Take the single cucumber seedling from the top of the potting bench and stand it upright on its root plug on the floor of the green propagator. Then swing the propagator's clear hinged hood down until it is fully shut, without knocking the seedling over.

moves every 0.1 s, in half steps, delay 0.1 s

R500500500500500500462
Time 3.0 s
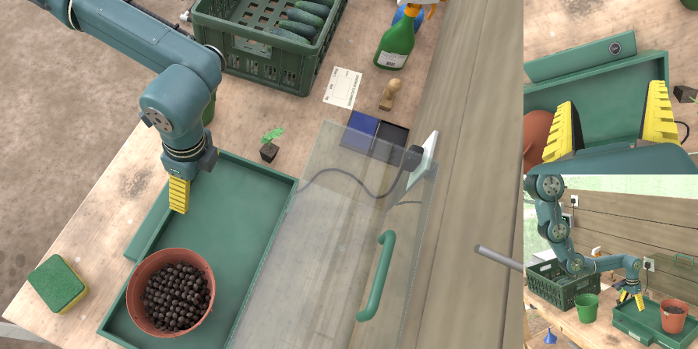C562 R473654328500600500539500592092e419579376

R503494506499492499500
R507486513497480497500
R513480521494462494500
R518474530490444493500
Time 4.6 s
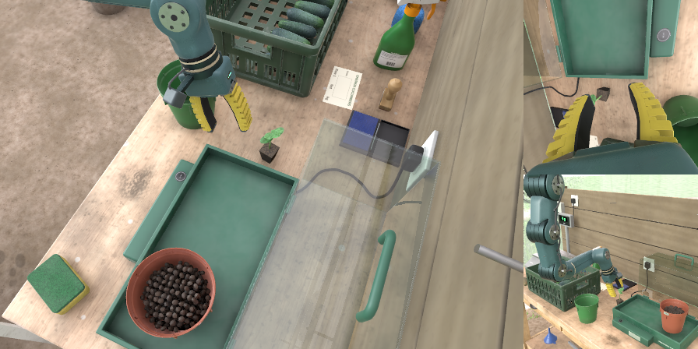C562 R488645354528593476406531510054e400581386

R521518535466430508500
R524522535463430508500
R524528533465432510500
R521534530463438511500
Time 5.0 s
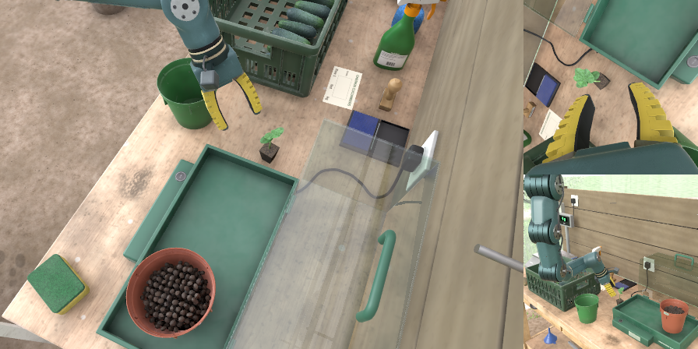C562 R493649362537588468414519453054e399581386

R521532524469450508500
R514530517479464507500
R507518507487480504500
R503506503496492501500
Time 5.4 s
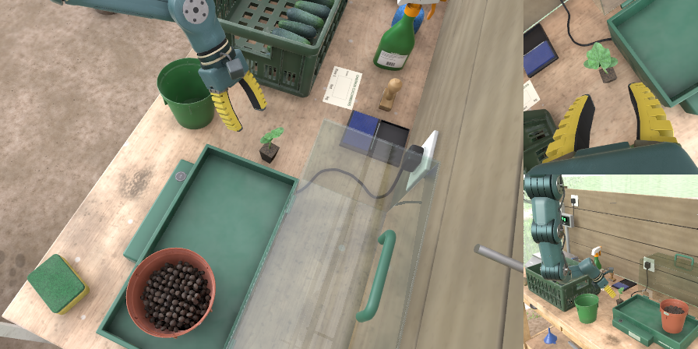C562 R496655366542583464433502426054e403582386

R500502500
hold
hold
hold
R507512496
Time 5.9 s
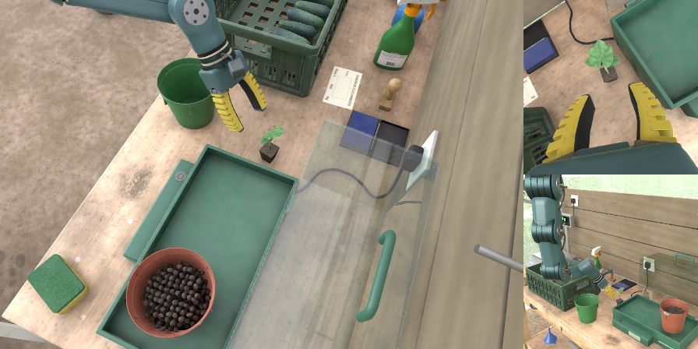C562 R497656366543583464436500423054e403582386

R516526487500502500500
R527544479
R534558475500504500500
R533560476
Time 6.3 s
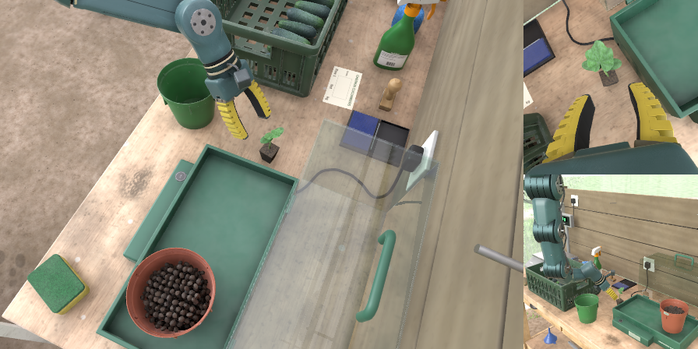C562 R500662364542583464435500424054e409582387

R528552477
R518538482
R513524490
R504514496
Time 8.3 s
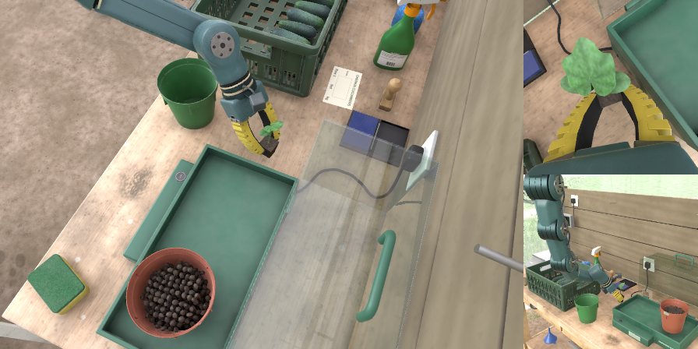C562 R506665356540583461430500428029e419581387

R470430439500546500500
R463448426499550501500
R458474415497552500500
R456494414497550500500
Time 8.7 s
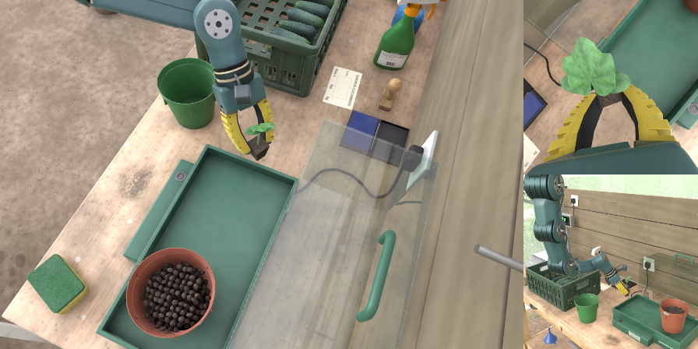C562 R499650345526584452412500453029e415581386

R458514421499542501500
R468524433499534501500
R476526453499524501500
R487520473497512500500
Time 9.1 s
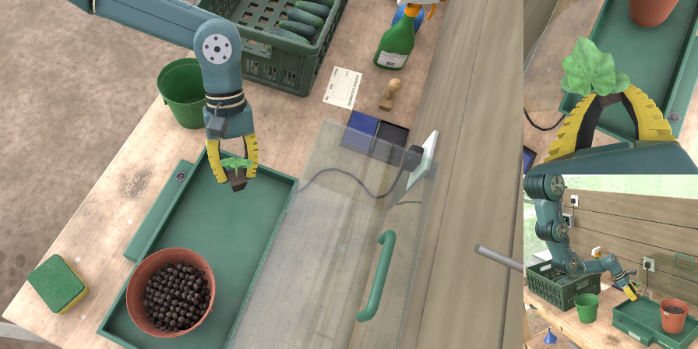C562 R491652328509583446401500483029e419580383

R492512489499506499500
hold
R500500500500500500500
hold
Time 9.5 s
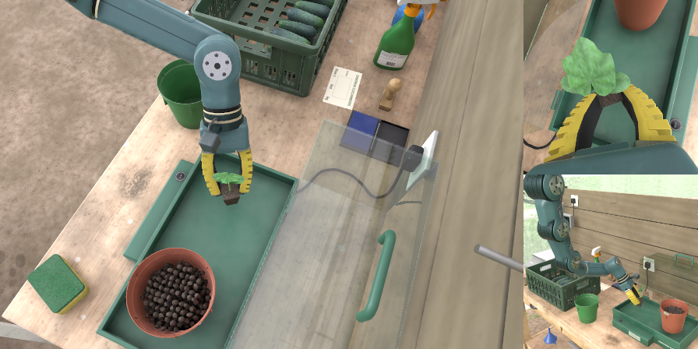C562 R489655324506583445401500489029e421580382

R500502500
R500514500
R500526500
R500532500
R500532500
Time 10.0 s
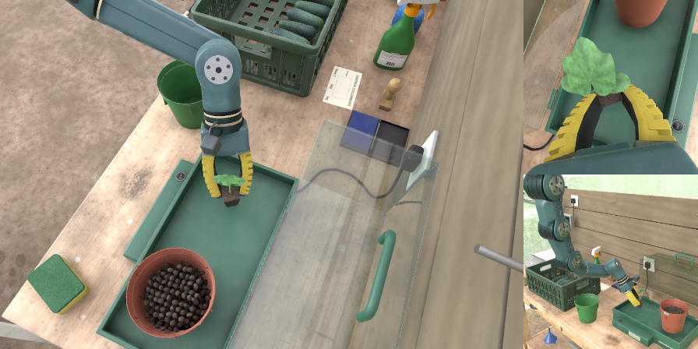C562 R489657324506583445401500489029e423579382

R500526500
R500516500
R501508501
hold
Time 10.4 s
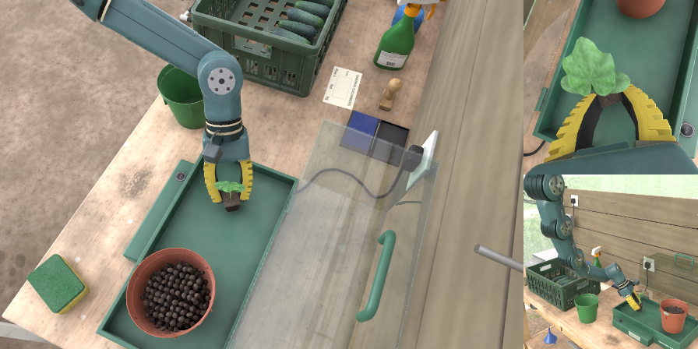C562 R489663324506583444401500489029e426578381

hold
hold
R500500500500500500525
hold
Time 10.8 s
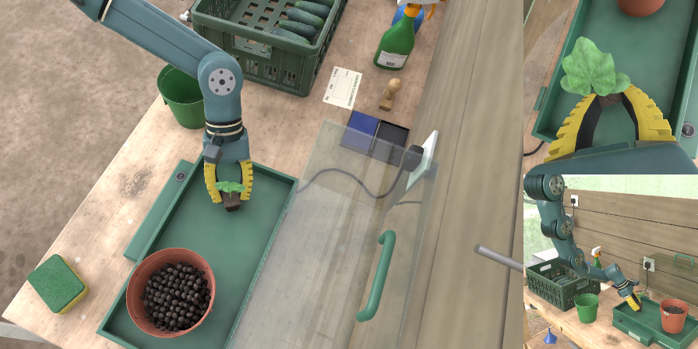C562 R489664324506583445401500489029e426578381

hold
hold
R500498500
R499486507
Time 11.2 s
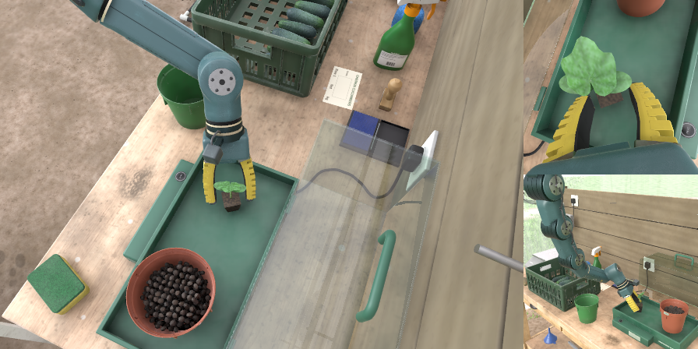C562 R489664324506583444401500489055e426578381

R497472517
R494452528
R496432533
R497414520501502499500
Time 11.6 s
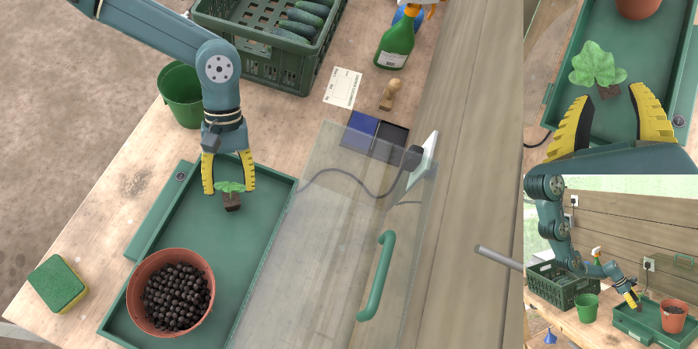C562 R488657328507583444401500489055e421580383

R500404500503504494500
R503402483503506489500
R504402473504510484500
R510404465506512483500
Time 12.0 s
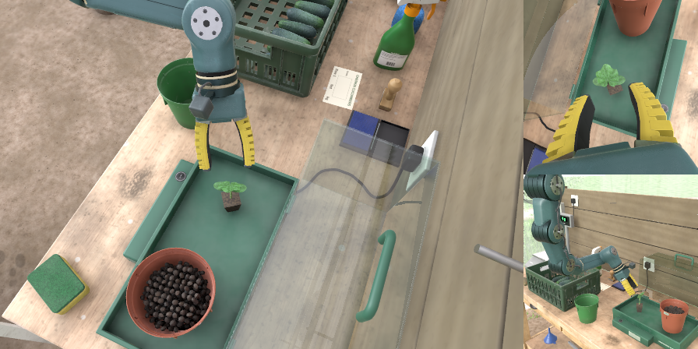C562 R488638329510584446401506491055e413580384

R516408459507512482500
R518412453507512479500e524498487
R523416449507512479500
R531420446509512477500
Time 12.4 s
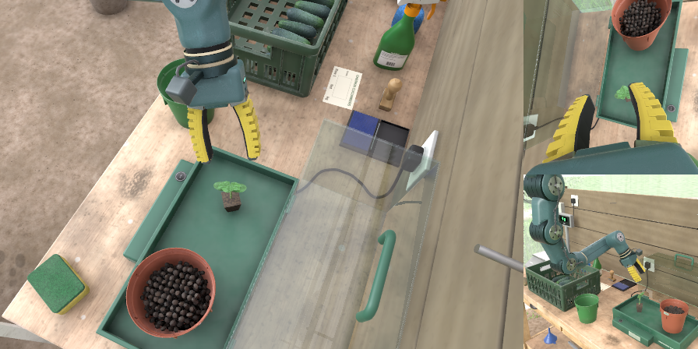C562 R491617320518584449402521500055e415579382

R538424442509514477475
R545434438510514479500
R551442438510514479500
R558448436510512479500
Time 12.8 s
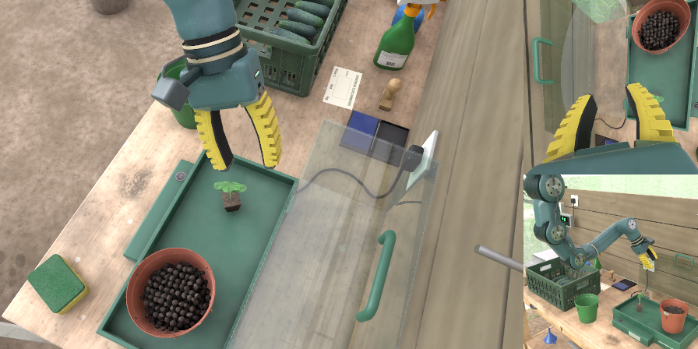C562 R499601308527584453408536512042e426575376

R565460435511512480500
R571470435511512480500
R574480438510510482500
R574490444509508483500
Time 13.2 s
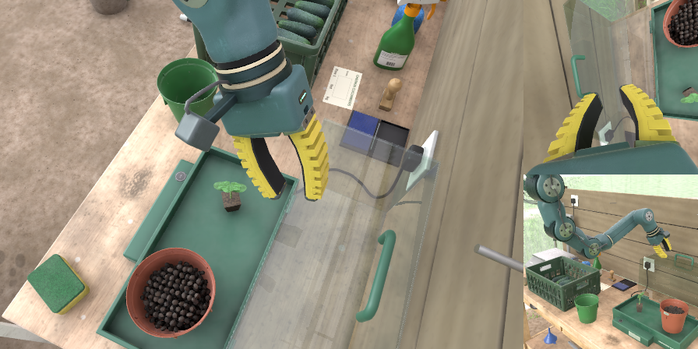C562 R513592293536583457416548524031e439567365

R572498451506508486500
R555504465504506490500
R535504479503502494500
R516504490
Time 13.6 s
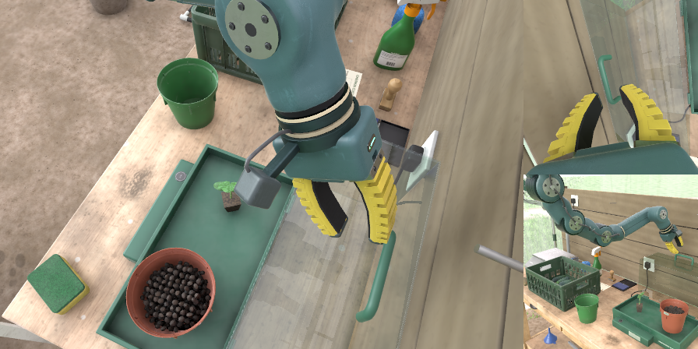C562 R528590282541582460423555532031e450557356

hold
R500504503499500499500
hold
hold
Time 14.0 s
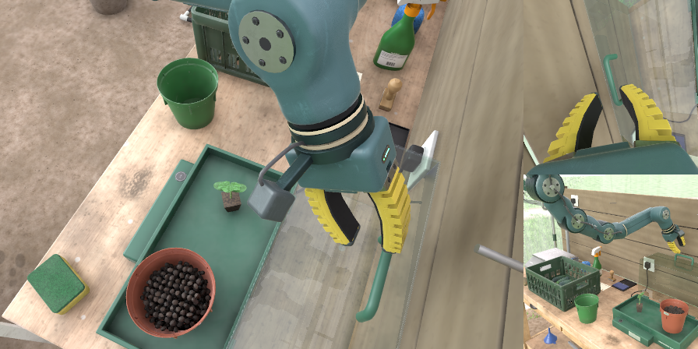C562 R530591281542581460423556532031e452555355

R506508494
R509520489
R516532482
R523544477
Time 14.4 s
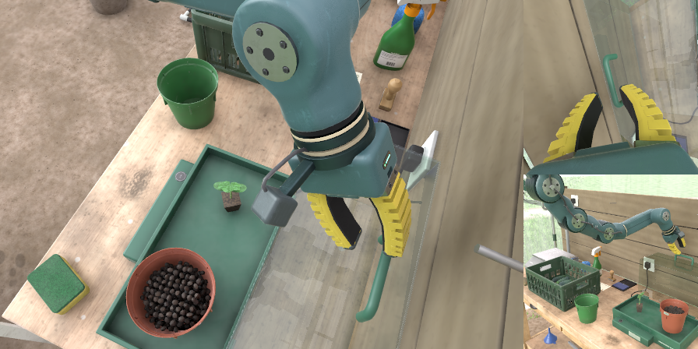C562 R531593280542581460423556532031e453554355

R526546475
R523542477500500500491
R517530483
R510520490
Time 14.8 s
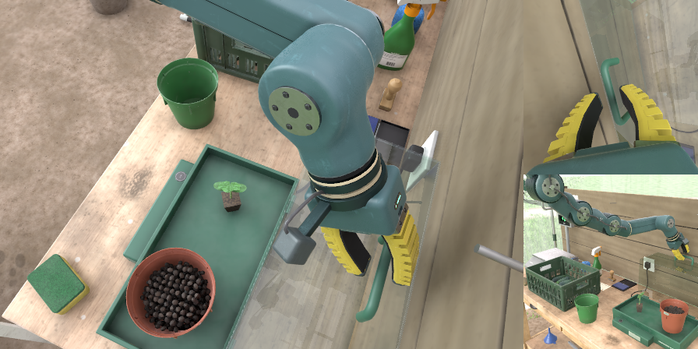C562 R535602275542581460423556532031e458546350

R504510496e511472492
Re504484496
hold
R500502500500500500484
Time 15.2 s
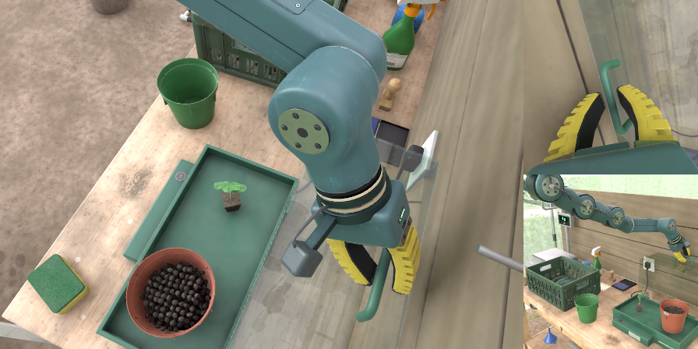C562 R537605274542581460423556532023e461540348

hold
hold
hold
hold
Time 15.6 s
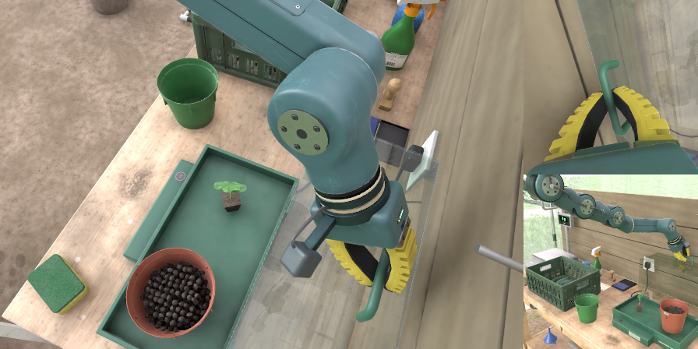C562 R537606274542581460423556532008e461540348

hold
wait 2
R504496499
hold
hold
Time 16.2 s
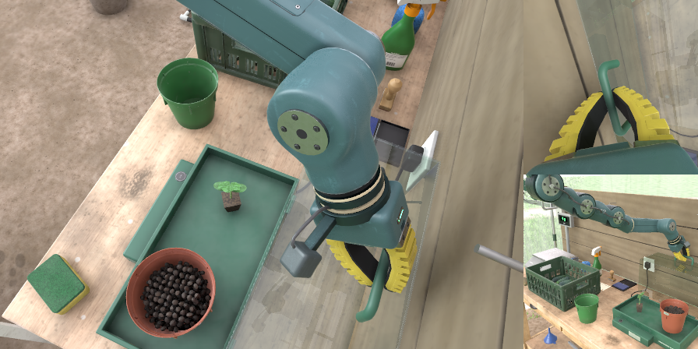C562 R537606274542581460423556532008e462539348

R493488504
R480482508500500497500
R460474517497500494500e443588531
R443468523497500494500e429594539
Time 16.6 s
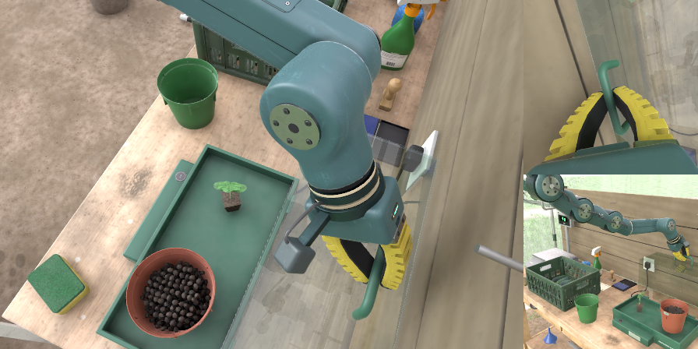C562 R535604275543581460424556532008e458546350

R424464531497500494500
R411466535496500493500
R407478537496500493500
R405484535496500493500
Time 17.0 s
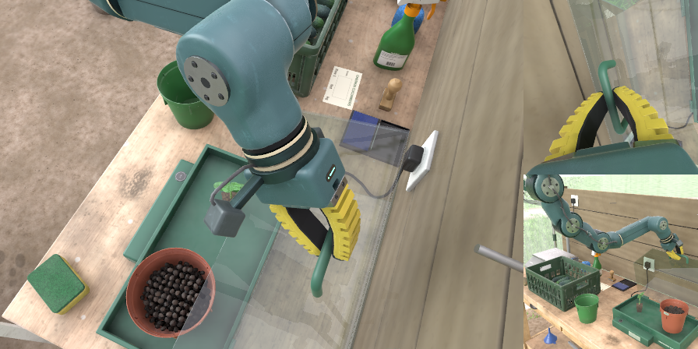C562 R519598282547578459427561531009e441565359

R404492537496500493500
R404500537496500493500
R405510535496502493500
R405518535496502493500
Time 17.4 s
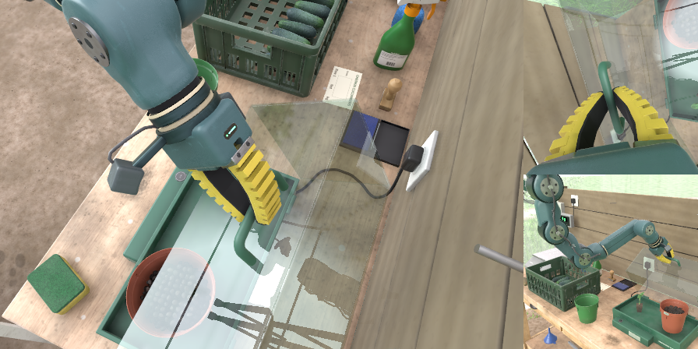C562 R501596289551574457430565529009e422575370

R405528535497500494500
R407536534497500494500
R411544532496500493500
R415552531496500493500
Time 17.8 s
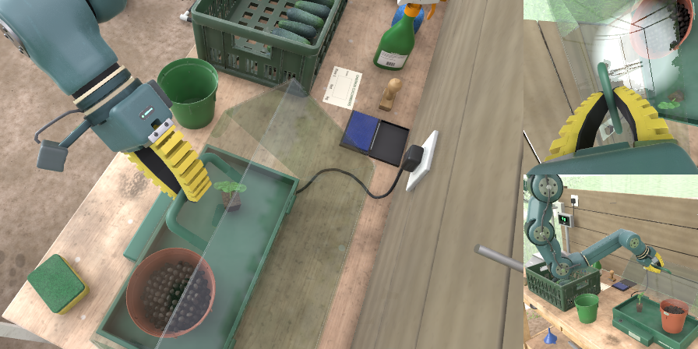C562 R479602299556569455435571527009e404579384

R419562530497502494500
R424568528497502494500
R429570525496500493500
R439568521496500493500
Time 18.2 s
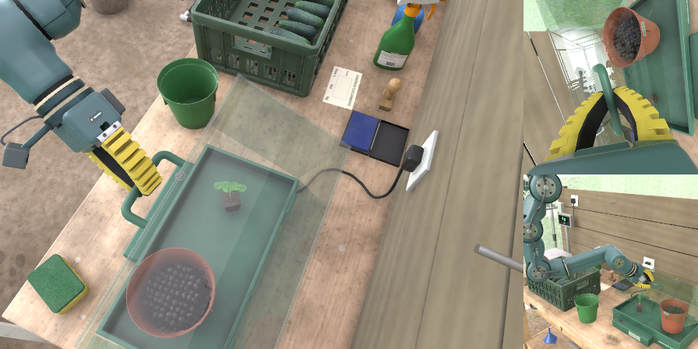C562 R462615305560565453439575526008e392579399

R452560517497502494500
R465550513
R475538508499500499500
R483528506499500499500
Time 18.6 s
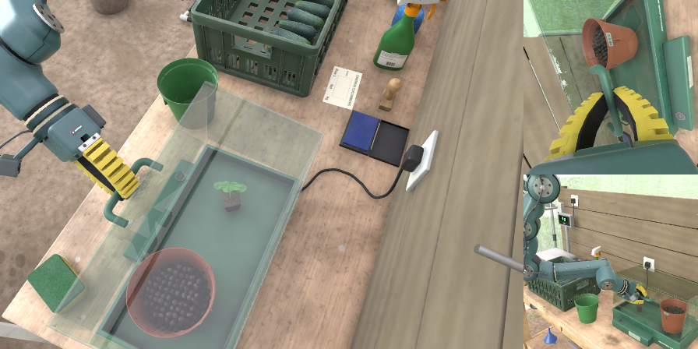C562 R452628310562561452442578524008e390577407

R487518504
R490514501500500500500
R493508501
hold
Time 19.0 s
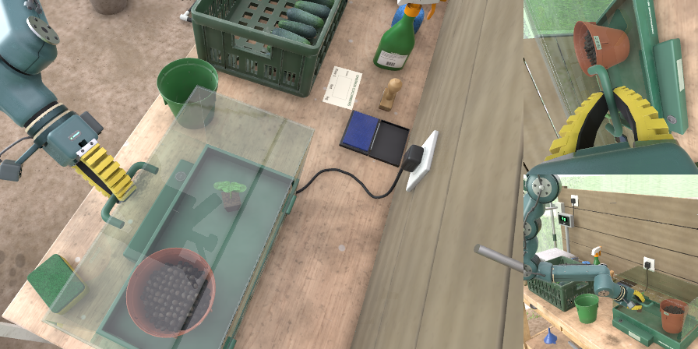C562 R449633311563560451443579524008e391577408

hold
R499502499500500500516
hold
hold
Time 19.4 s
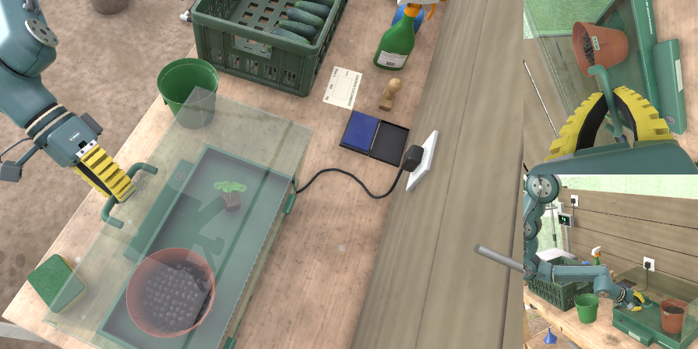C562 R449634311563560451443579524012e391577408

hold
R496496504
R486488511
R476476518500500500540
